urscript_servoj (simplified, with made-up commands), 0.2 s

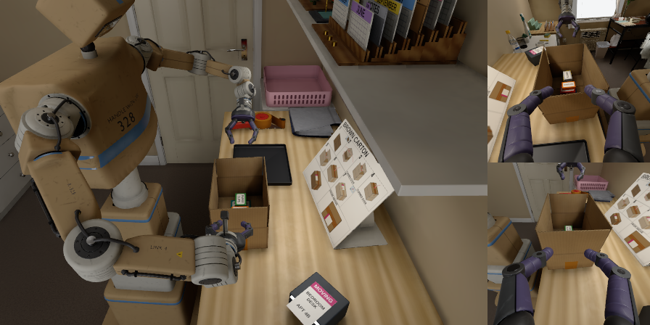R joints 55 49 -63 67 -67 44 104, 408 -225 216, -1 91 -42, 100 0 0, 50, tips 0 -33 146, 0 33 146. L joints 56 50 -63 87 -53 34 126, 407 149 255, 0 -91 -42, -100 0 0, 50, tips 0 34 146, 0 -33 147. Torso joints 619. Base. Camera 497 -815 872, -7 80 -60, 100 7 -2
right: servoj([0.9593, 0.8621, -1.0921, 1.1736, -1.1733, 0.7634, 1.8083])
right: rq_move(154)
right: set_thumb([0.000, -0.033, 0.146])
right: set_index([0.000, 0.033, 0.146])
left: servoj([0.9741, 0.8677, -1.1029, 1.5206, -0.9195, 0.6003, 2.2070])
left: rq_move(154)
left: set_thumb([0.000, 0.034, 0.146])
left: set_index([0.000, -0.033, 0.147])
set_torso([0.619])
set_base([0.000, 0.000, 0.0000])

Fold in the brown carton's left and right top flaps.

right: servoj([0.9575, 0.8634, -1.0900, 1.1756, -1.1720, 0.7621, 1.8096])
right: rq_move(155)
right: set_thumb([0.000, -0.034, 0.146])
right: set_index([0.000, 0.033, 0.147])
left: servoj([0.9748, 0.8669, -1.1035, 1.5197, -0.9202, 0.6009, 2.2066])
left: set_thumb([0.000, 0.033, 0.146])
left: set_index([0.000, -0.032, 0.146])
set_base([0.000, -0.006, 0.0570])
